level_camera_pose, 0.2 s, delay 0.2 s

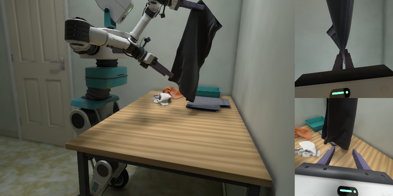R 111 106 1068, 78 56 29, 35 1 -94, 73. L 288 -247 1142, 98 21 1, -3 9 100, 9. Base. Camera 1120, 0 22 98, 100 -2 0
R528527517578556529535501406073 L572438535598521501497509600009 B500500500

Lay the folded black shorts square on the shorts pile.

R529523521576559527533501405074 L574438538597521511487509599006
